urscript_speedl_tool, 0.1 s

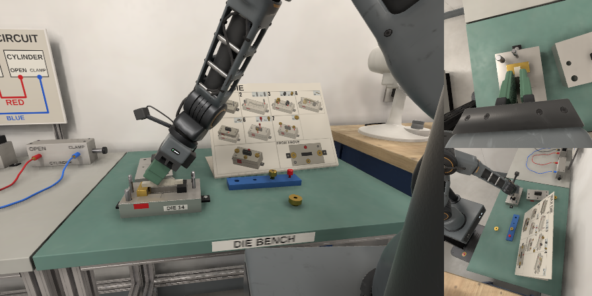R -154 201 449, -63 77 -8, -13 0 99, 11. Base. Camera 276, 0 30 95, 100 1 0

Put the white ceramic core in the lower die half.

speedl(in_tool([-0.004, -0.002, 0.007, 0.00, 0.00, 0.00]), a=5)
rq_move(255)
set_base([0.000, 0.000, 0.00])
